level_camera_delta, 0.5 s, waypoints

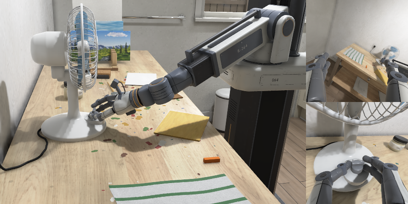R -176 420 987, -87 42 25, 17 -22 96, 24, tips 0 -21 145, 12 21 146, -12 20 146. L 693 138 719, -90 17 -40, -44 -41 80, 126, tips 0 75 145, 12 -74 147, -12 -74 147. Camera 476, 1 36 93, 100 -4 0

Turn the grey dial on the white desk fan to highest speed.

R500500499499546500485t500510496i500491497m500493498 L500500500500500500500
